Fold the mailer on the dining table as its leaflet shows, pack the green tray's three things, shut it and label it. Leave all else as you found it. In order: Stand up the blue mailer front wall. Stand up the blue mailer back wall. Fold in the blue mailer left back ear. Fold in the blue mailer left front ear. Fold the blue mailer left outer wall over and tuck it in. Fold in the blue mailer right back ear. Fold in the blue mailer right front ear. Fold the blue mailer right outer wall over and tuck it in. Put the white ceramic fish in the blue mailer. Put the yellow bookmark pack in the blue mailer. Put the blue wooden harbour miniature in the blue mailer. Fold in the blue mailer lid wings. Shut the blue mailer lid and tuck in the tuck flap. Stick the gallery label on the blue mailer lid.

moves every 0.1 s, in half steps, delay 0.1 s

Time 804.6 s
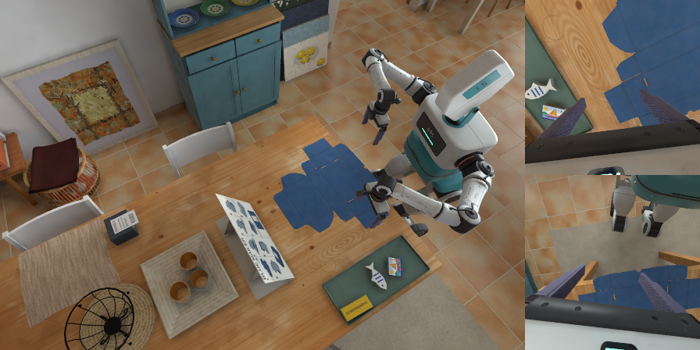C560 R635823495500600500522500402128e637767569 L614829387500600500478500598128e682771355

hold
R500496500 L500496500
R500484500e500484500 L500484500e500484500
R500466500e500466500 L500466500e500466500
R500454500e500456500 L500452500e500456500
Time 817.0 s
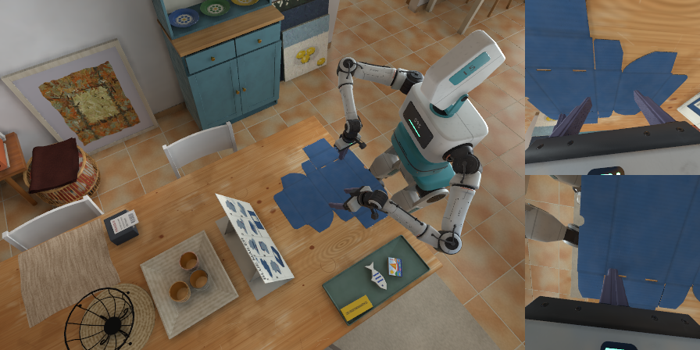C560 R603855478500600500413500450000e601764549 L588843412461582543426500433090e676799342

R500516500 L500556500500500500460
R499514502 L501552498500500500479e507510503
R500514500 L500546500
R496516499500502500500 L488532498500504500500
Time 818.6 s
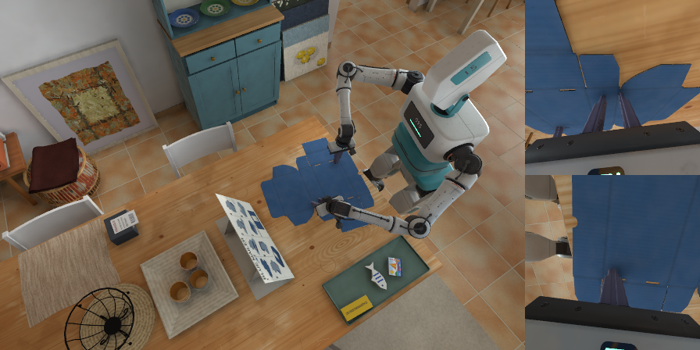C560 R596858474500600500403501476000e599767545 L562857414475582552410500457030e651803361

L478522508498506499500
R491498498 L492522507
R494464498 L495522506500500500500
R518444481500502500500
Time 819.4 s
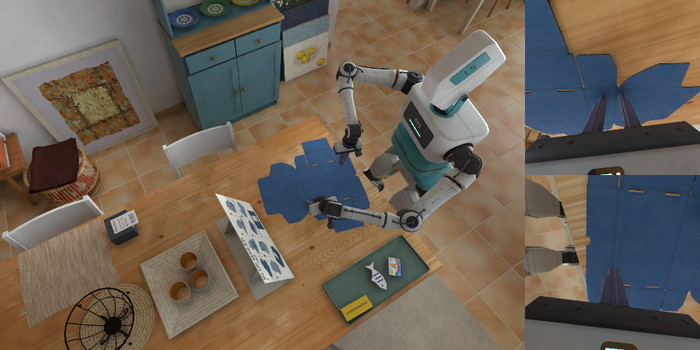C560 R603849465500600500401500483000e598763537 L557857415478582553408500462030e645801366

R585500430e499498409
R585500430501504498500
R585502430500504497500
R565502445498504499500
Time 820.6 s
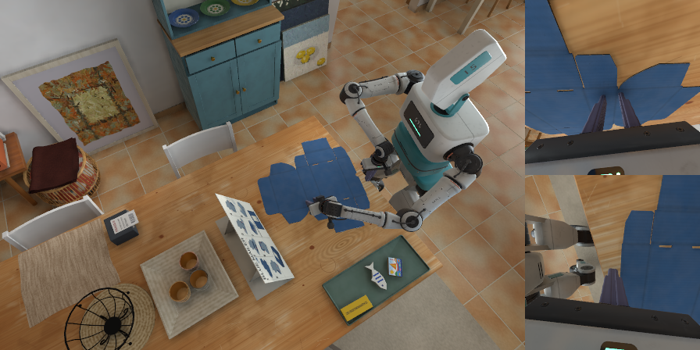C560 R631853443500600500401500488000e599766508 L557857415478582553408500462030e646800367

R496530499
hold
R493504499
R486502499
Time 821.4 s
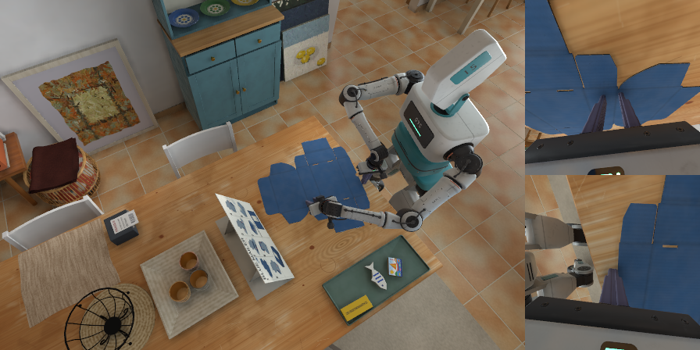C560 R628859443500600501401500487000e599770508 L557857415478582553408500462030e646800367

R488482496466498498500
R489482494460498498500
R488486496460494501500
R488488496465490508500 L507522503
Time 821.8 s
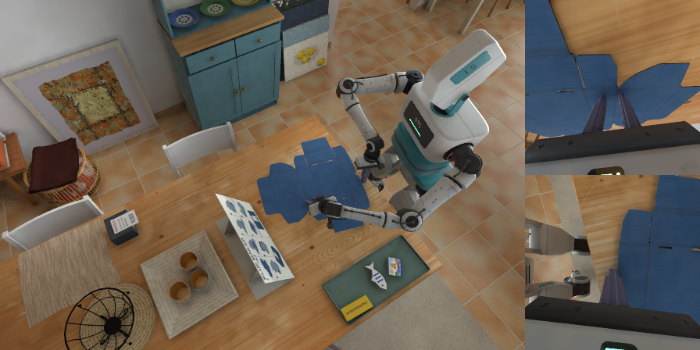C560 R627856443503598479401500485000e597771524 L556857415477581553408499461029e645801367

R487490497472490519500
R488492496480490528500
R487492497486490533500
R488492496488490537500e500508487
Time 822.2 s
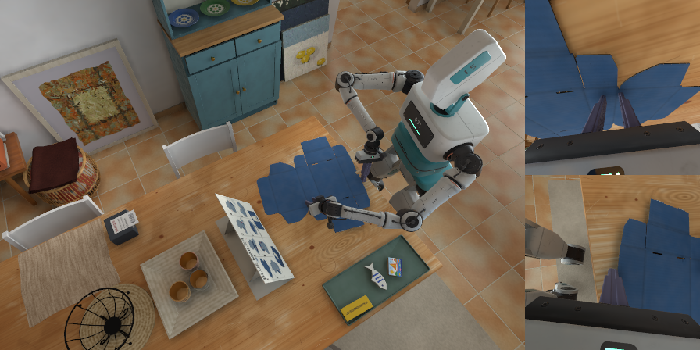C560 R626854443494591459404484478000e598774535 L556857416477581553408499461029e646801367

R490490497490494538500
R488482496490496538500
R485472493489500532500
R482460491490502525500
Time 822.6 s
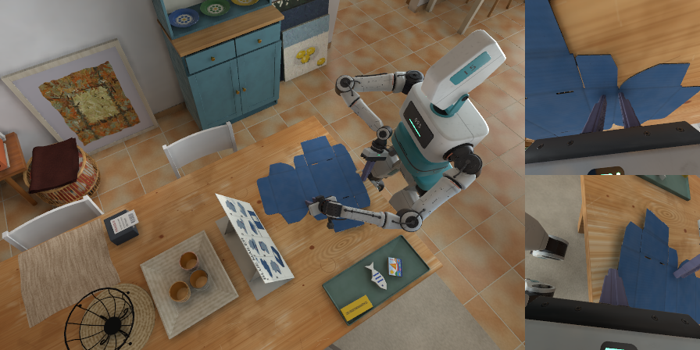C560 R626852443473583452413457475000e598777532 L556857416477581553408499461029e646801366

R474446487492502517500
R464430484494504508500
R448424481e495432519
R435428481
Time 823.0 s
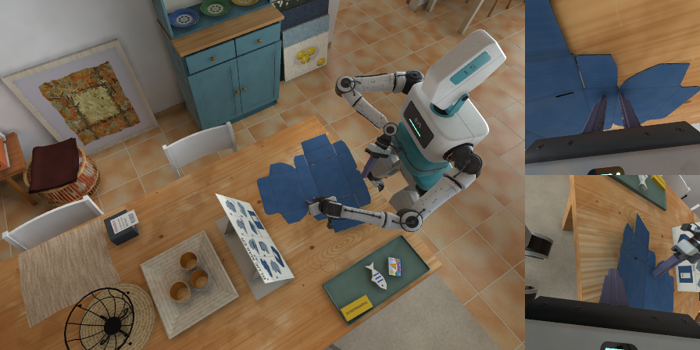C560 R623841441463577448418446479000e598774530 L556857415477581553408499461029e646801367

R433434481
R430438482
R425442481
R423446481
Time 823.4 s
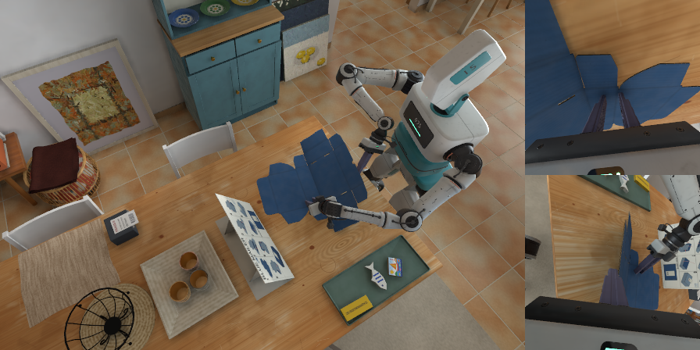C560 R609826438462576448419445480000e598761537 L556857415477581553408499461029e646801367

R440458485
R469478493
R504504501e500496500 L517502508498500496527
R535526508e497510487 L532468518
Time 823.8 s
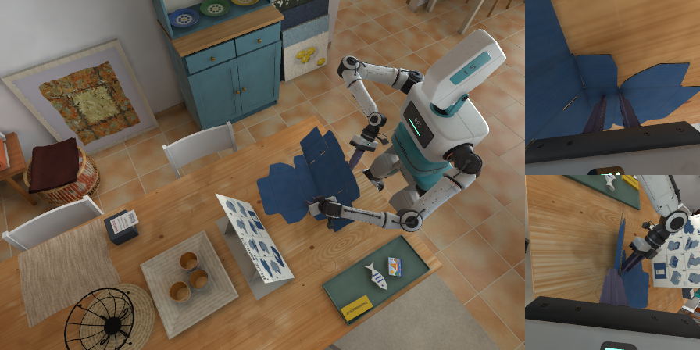C560 R598818435462576448419446480000e599755540 L556857416477581554408499461029e646801367

R552538512e493524487 L548440523498498499500
R558542514e494530479 L559432517
R556548514 L574456511501498498500e549492449
R552552512 L585482507501498498500e560498448
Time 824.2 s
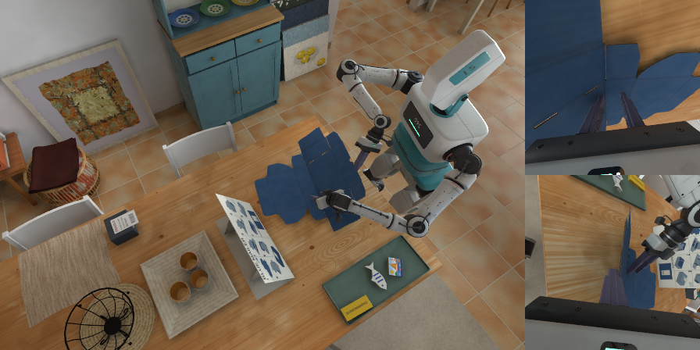C560 R607825437461576447419445480000e598759537 L565847419477582552408499460049e651800359

R546556509 L580516513501498498500e557510461
R541562510 L559550525501498498500
R529562508 L538562526501498498500
R516558503 L523556519
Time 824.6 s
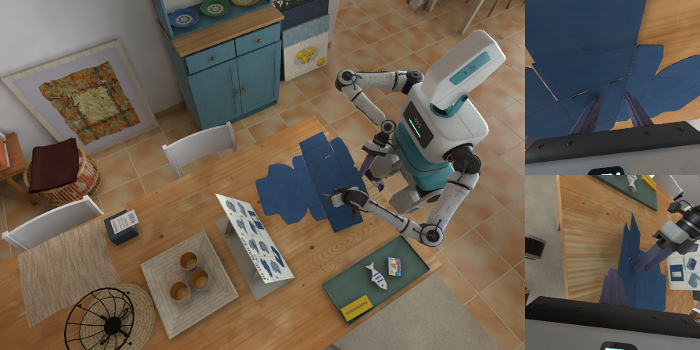C560 R618837440462576448419445480000e597769532 L580848422475582551410499457055e663801351

R501550496 L512550510
R488542490 L507548508
R482528491 L504540508
hold
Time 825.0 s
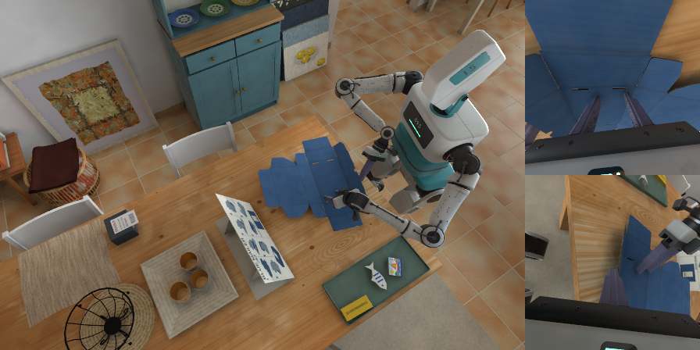C560 R620849440462576448418446481000e598779530 L583857423475582552410500457056e665805351

hold
R488502498
hold
R480492496500502500500
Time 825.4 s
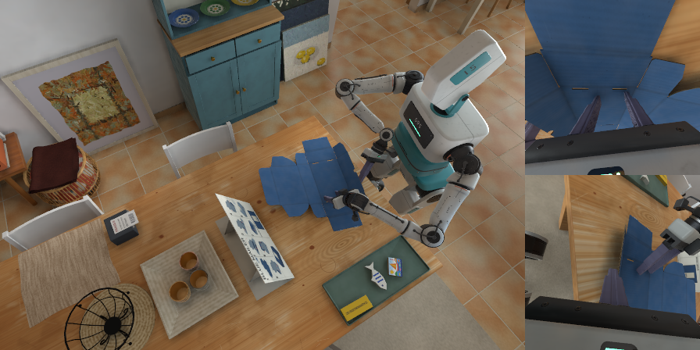C560 R620850439462576447419446480000e598780530 L583857423475582552410499457056e665805351

R466478498500504500500e497472510
R451470497500504500500e496458517
R445474492
R440482488499502502500
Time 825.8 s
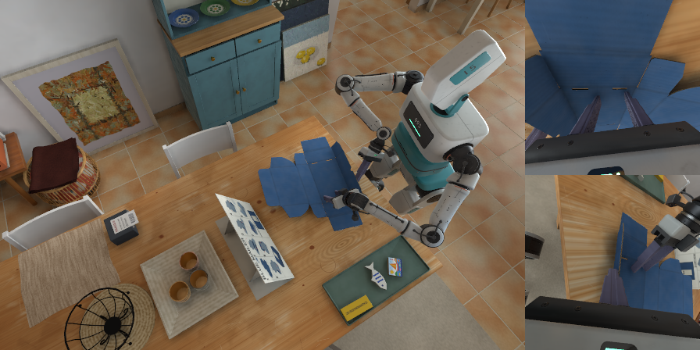C560 R614847439462577449418446482000e598775532 L583857424474581552410499456056e665805351

R439492486
R439502486
R443510487
R450516488
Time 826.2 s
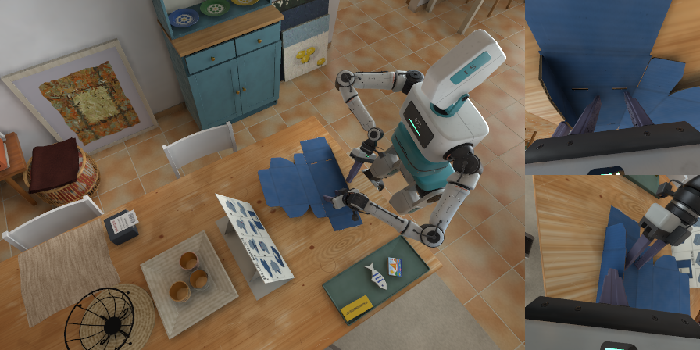C560 R604847437462577449417447482000e598772536 L583857424474581552410499456056e665805351

R458520492e500502500
R467518494
hold
R490496500
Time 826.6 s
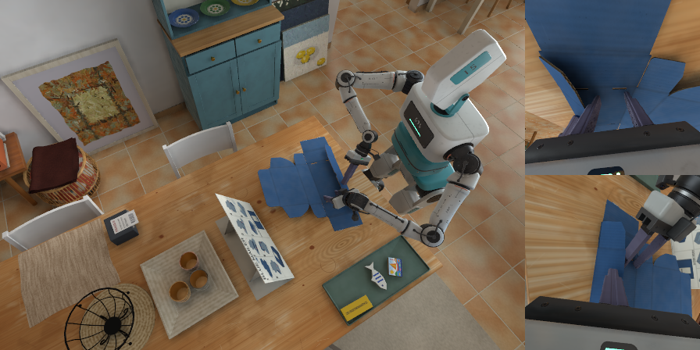C560 R599850436462576448417447482000e598772536 L583857424474581552410499456056e665805352

R512474504
R535458508
R552456512
R540454524498502499500e501474508
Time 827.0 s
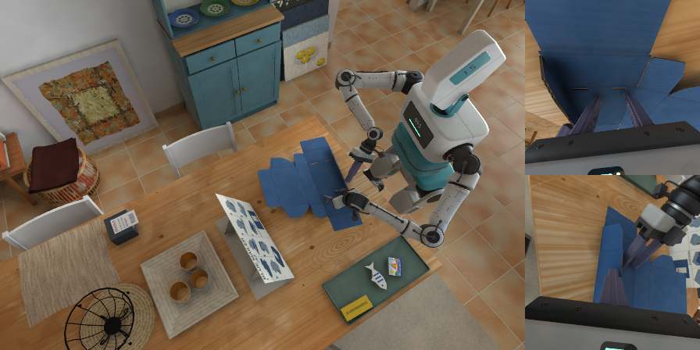C560 R605844437461576448418446482000e598771536 L583857424474581552410499457055e665805351

R506442543495508493500
R468440562491516485500
R441456570486524476500
R423472569483528471540
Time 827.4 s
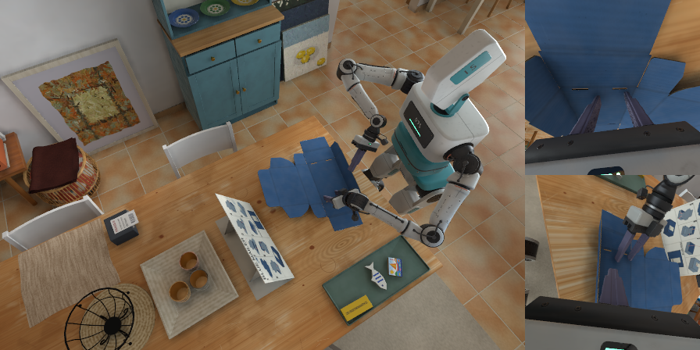C560 R604832448462576448413452492000e600764547 L583857424474581552410499457055e665805352

R413484566481532466540e556486612
R410492563479534465540e554492585
R407496561481536466540
R405502557481534466540
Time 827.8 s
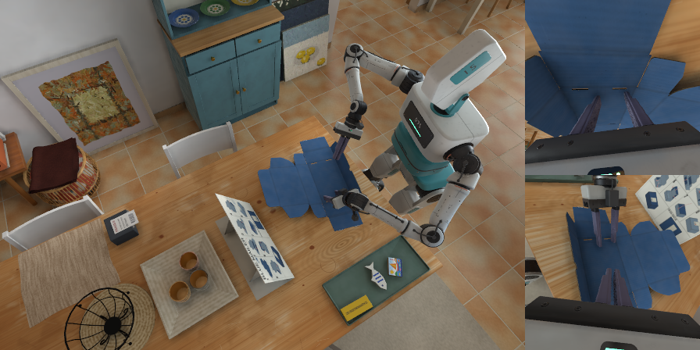C560 R586829462468577445405476520017e611762571 L583857424474581552410499457055e665805352

R402506552481534466540
R399514545484532466540
R398522533487530469540
R399534523489528473540
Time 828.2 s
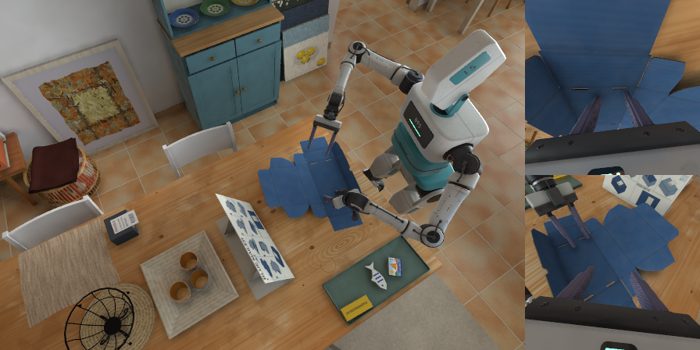C560 R564830473474577442411504545096e617764578 L583857424474581552410499457055e665805351

R401548517489524476522
R416566512491518482500
R439588505496510492500
R464580499500506497500e482534468
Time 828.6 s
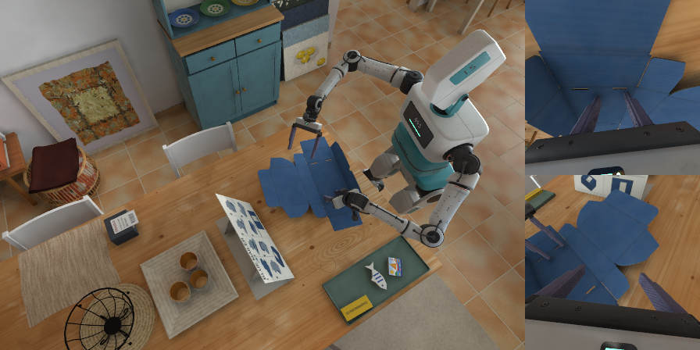C560 R545842477477576440421521557128e611771571 L583857424474581552410499457055e665805351

R486542499
hold
hold
hold
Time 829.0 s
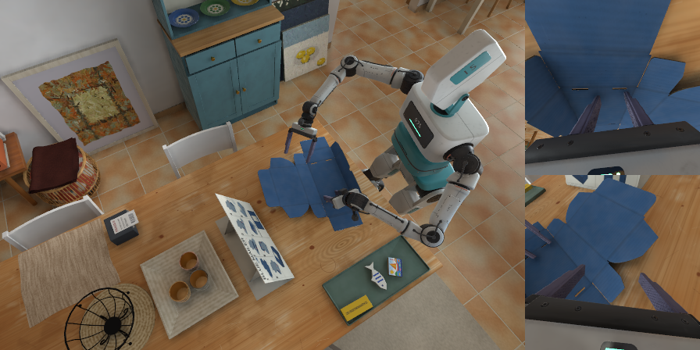C560 R542850477477577440422522558128e609776567 L583857424474581552410499457055e665805352

R488504464487498503500
R478504428475494508500
R481504415475492508500
R487500420480492509500
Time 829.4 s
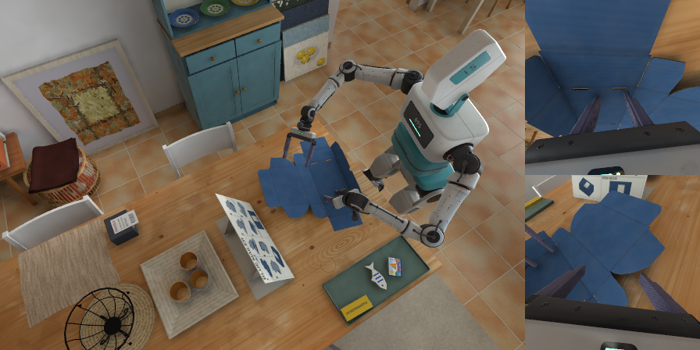C560 R539850467476568431419525553128e608780563 L583857424474581552410500457056e665805351

R498498416484490507500
R506496423489486507500
R517482463491472508500
R531470507490458510500
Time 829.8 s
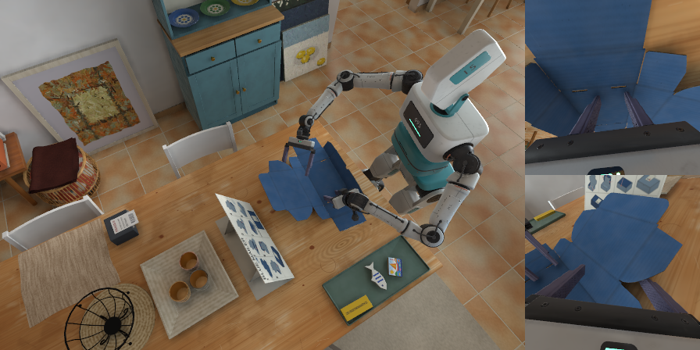C560 R538849453478560423414525544128e606788554 L583857424474581552410500456056e665805351

R534462531488452511500
R534462535488452511500
R531470535488452511500
R531482535487452513462
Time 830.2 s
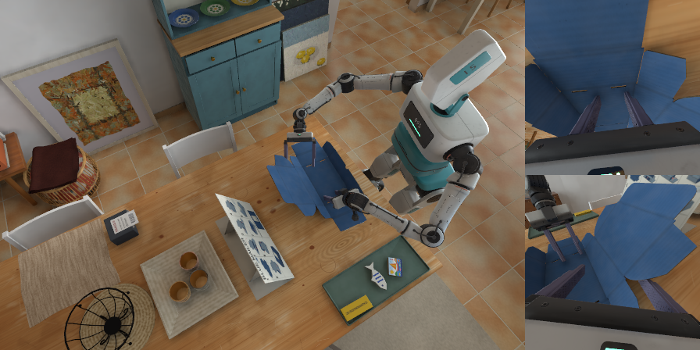C560 R546842459502553415403521510128e607792554 L583857424474581552410500456056e665805351

R532490534489452514500
R536492532490454512460
R548492523494468508460
R558500514496482505460
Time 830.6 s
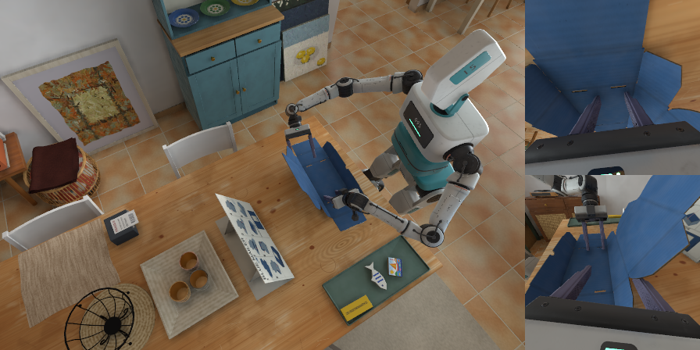C560 R552839466526546415403511477088e605793547 L583857424475581552410500457056e665805351

R546526501499492504460
R524546486501500506462
R511540486
R505522494502500501477
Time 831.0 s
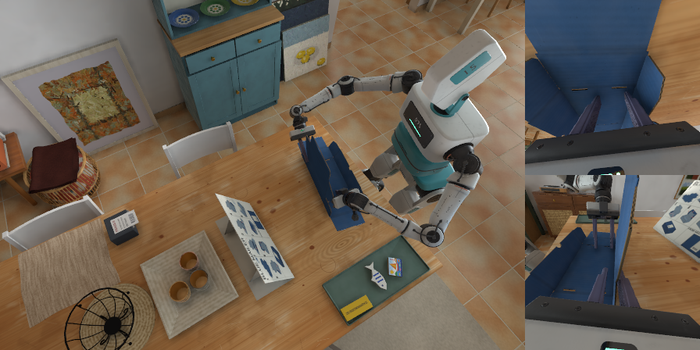C560 R560844466527546415404506473023e608795553 L583857424475581553409500458056e665805352

R495512496501502498500
R492510494503504497500
R492510494
hold
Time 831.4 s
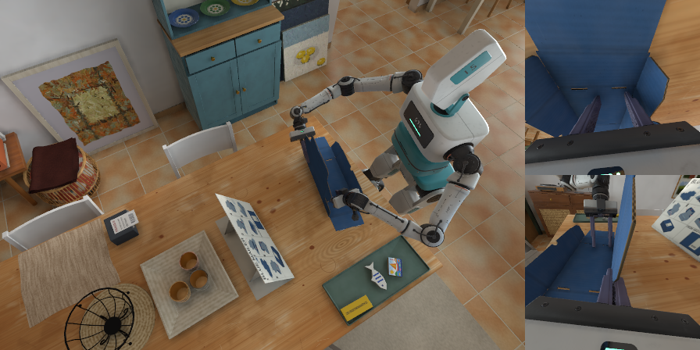C560 R558844466525546415403507475003e608796552 L584857424475581553409500458056e665805352

hold
hold
L504490470519506505460
L506458435540514511460
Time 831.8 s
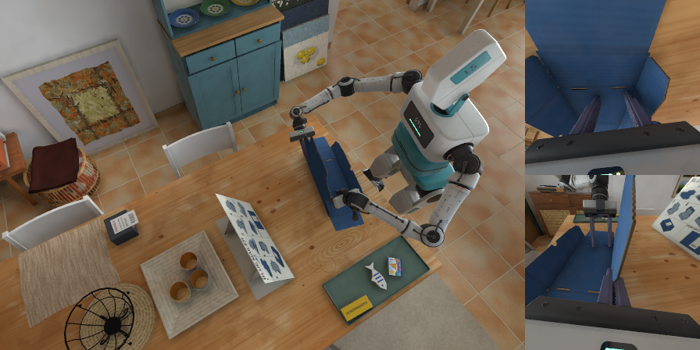C560 R558844465526546415403508475003e608796552 L584857424476580554409500459056e665805352

L504448400543516517460
R500510497500502503500 L505468383537516515460
R501510498501502506500 L505486376533516514474
R504512498499502507500 L503492382530514511500
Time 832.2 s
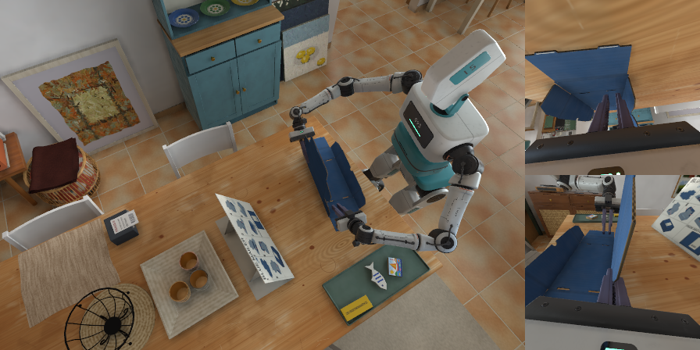C560 R558844465525546415403507475003e608796552 L585849402477558578405502470016e676805346

R504512501498500509500 L477496417519508508500
R504512501499500507500 L443500462507504503500
R506514499499500507500 L423506487
R506514499 L430506520498500499500
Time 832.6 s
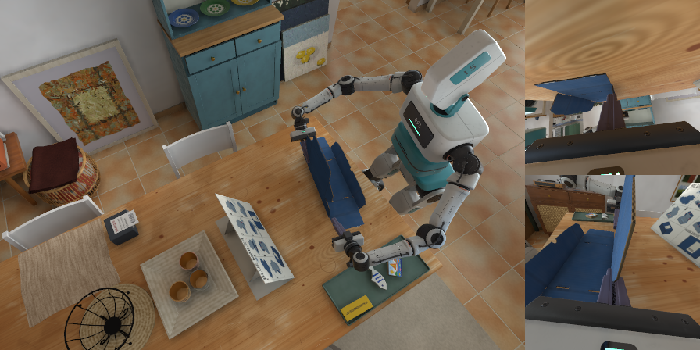C560 R559844465523547414403502475003e609797555 L578848387478546586403500476000e666805351

L449504569
R503514500 L490504585
L541502567e572532465
L568502553
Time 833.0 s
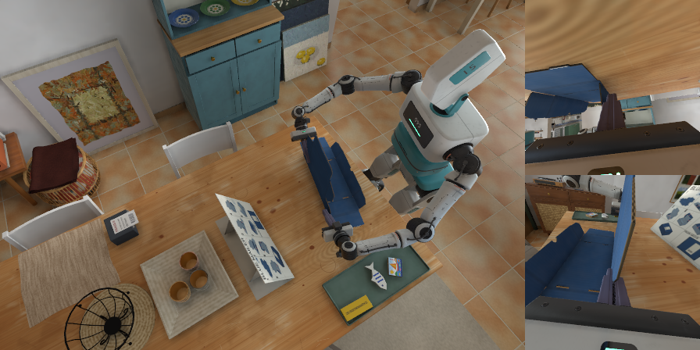C560 R559844465522546414403500475003e610797556 L572848400479547586403500476000e657805358

L562502566500494500500
L536502586501488498500
L501502591501486498500
L469500580500488500500
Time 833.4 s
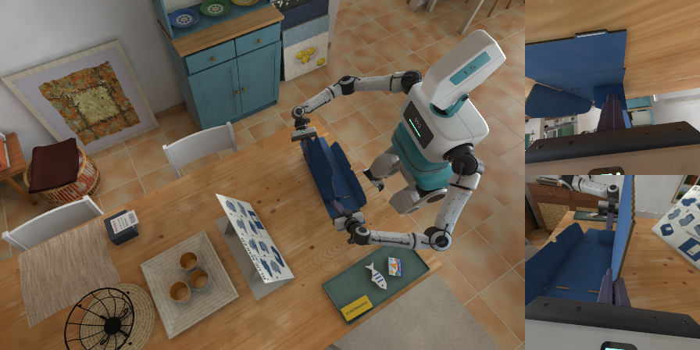C560 R559844465523547415404500474003e609797555 L583849415473548584405500469000e675810350

L442500556502490501500
L439500528502492501500
L464500509
L503496497500500500500
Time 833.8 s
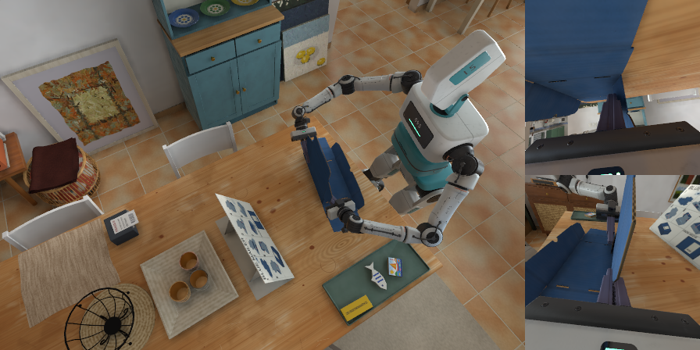C560 R558844465521546414403500477003e610797556 L573849424467547582407500463000e669813355

L552486480500504500500
L589476464500508500500
L601466458500510500500e581466442
Re500498500 L603460462500512500500
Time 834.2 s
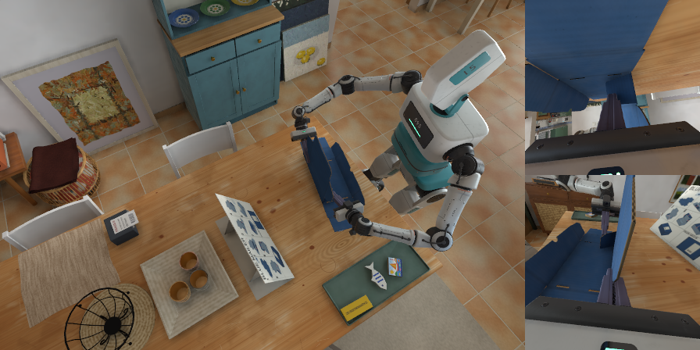C560 R559844465522546414403500475003e610797556 L585845420470547583406500466000e677811350

L600456465500512500500
L602458472501512498500
L608468482501510498500
L612484493500508500500
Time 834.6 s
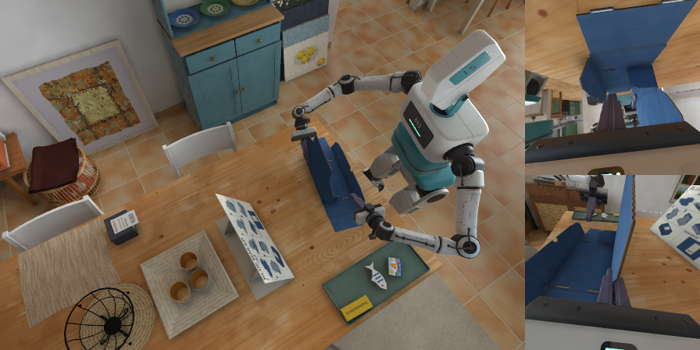C560 R559844465522546414403500475003e610796556 L607836413476547585404500473000e694801339

L611500505
L592528513
L546574509
L496596502
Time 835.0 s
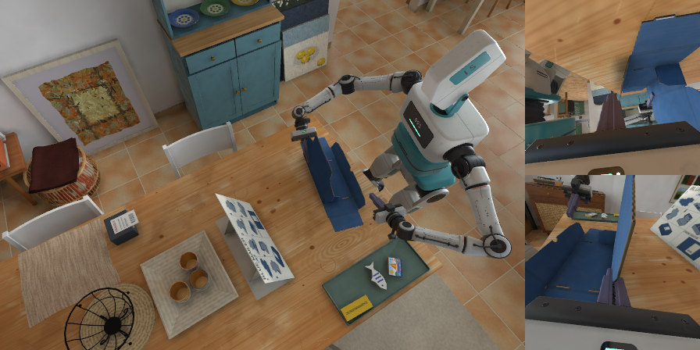C560 R559844465522546414403500475003e610796556 L628839414478548585403500475000e711785334

L455572495
L432532489
L422498491
L424482505
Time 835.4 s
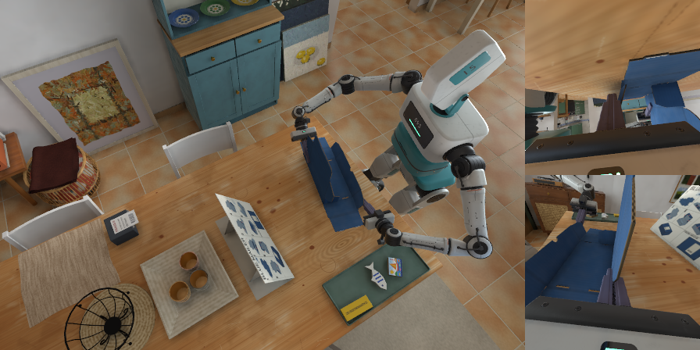C560 R559844465522547414403500475003e610796556 L618851413479547586403500476000e705800339

L430478529
L446482551
L467490569
L494502575
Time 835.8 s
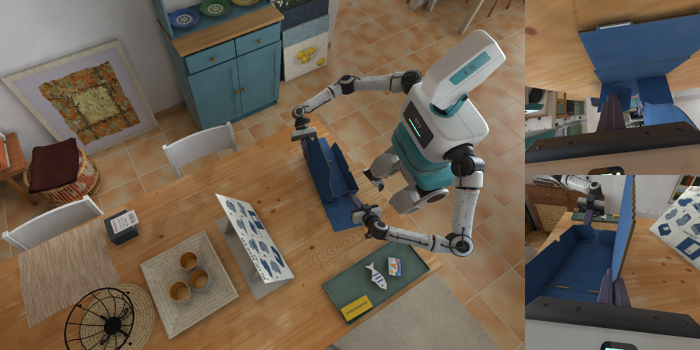C560 R559844465522546414403500475003e610797556 L605847420479548585403500476000e692807343

L516512567e497510507
L524514550
L515508525
L505504507
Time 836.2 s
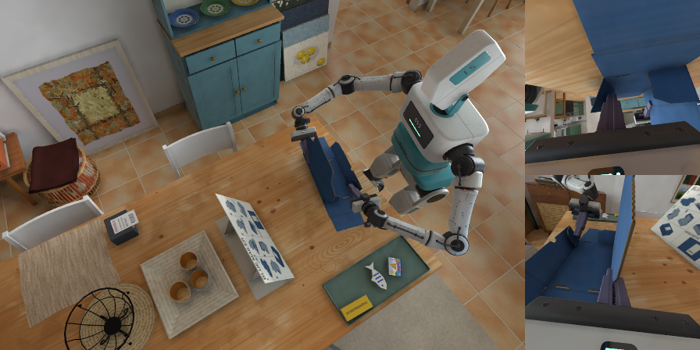C560 R559844465523547414403500474003e609796556 L608849433478548585403500476000e690810345

hold
hold
hold
hold
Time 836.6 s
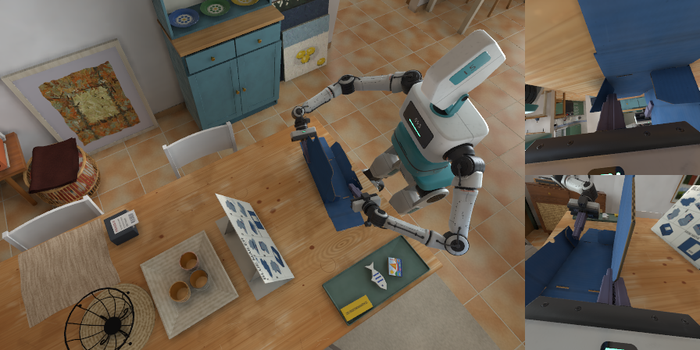C560 R559844465523547414403500474003e609796556 L608849433478547585403500475000e691810345

L500502500
L500504500
hold
L498502499
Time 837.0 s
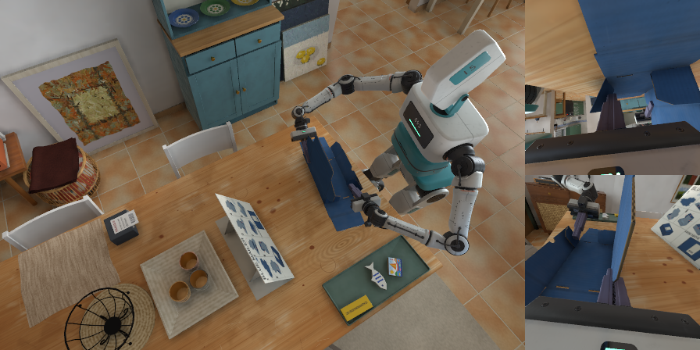C560 R559844465523547414403500474003e609796556 L608850433478547585403500475000e691810345

hold
hold
hold
L479480462
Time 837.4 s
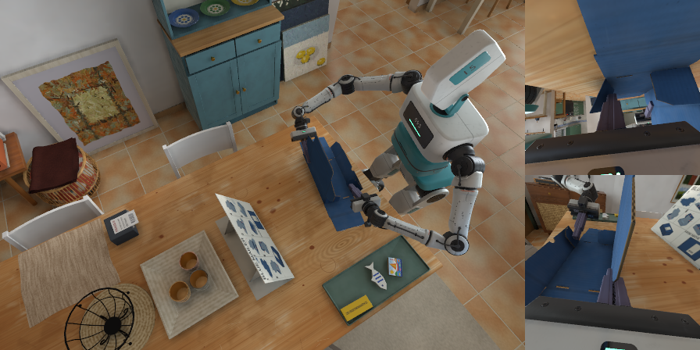C560 R559844465523547414403500474003e609796556 L608850433478547585403500475000e691810345

L461462424
L464454404500498500500
L480456401
R499510502499500494500 L493462394
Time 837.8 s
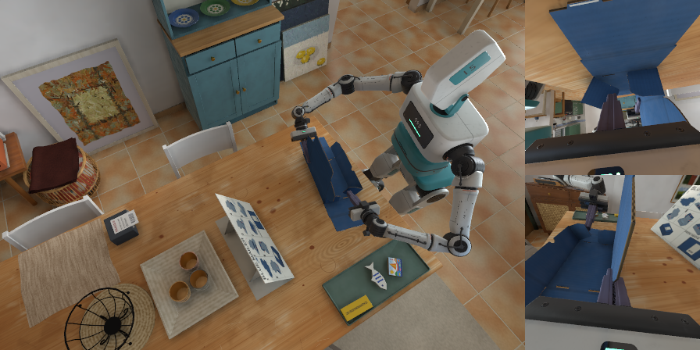C560 R559844465523547414403500475003e609796556 L602842417478547585403500474000e690806343

R496506502496500489500 L503474389
R494502501494500485500 L508496385
R494500501494500485500 L510514382
R494496501491500485500 L509526381
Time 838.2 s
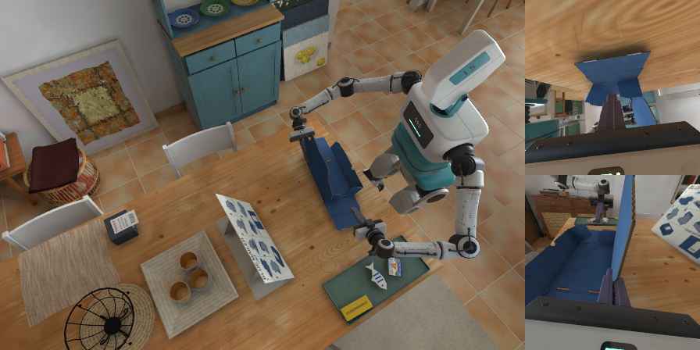C560 R558844465527542413404507474003e608797552 L603838393477547585403500474000e692800339

R496496499493500487500 L508534388
R497498497495500491500 L506562435
L500584487
L490568541
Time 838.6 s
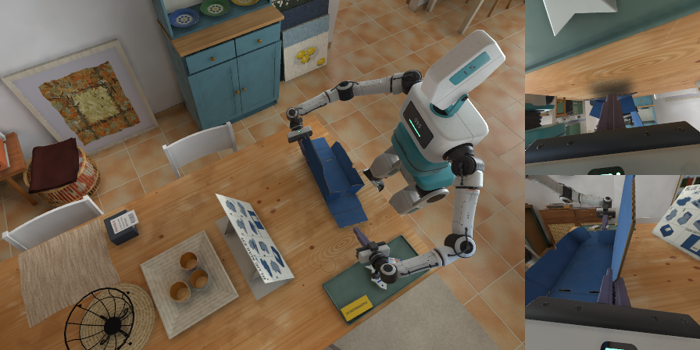C560 R558843465531537412405514472003e606797545 L604848374477547585403500474000e690801340

R500504500499502502500 L480534576e494518511
R503506500499502507500 L475512591
R504510498503502513500 L475504591
R505514497504502514500 L479506580498500499500
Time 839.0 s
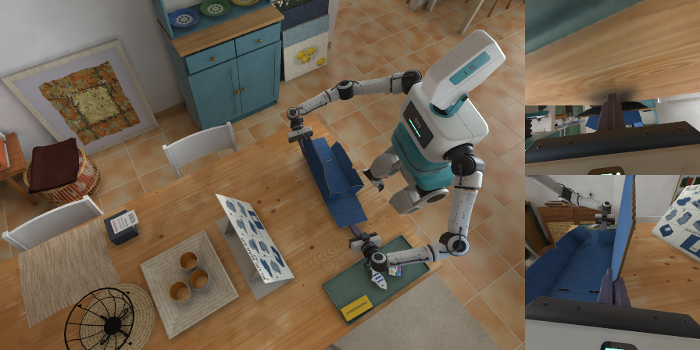C560 R558843466529540413404511473003e606797547 L600855389478548585403500474000e688806343

R509508489500500513500 L482504573494500498500
R518512478501500511500 L484488567487500497500
R524518468504500511500 L485472563480498496500
L490464528471496497500
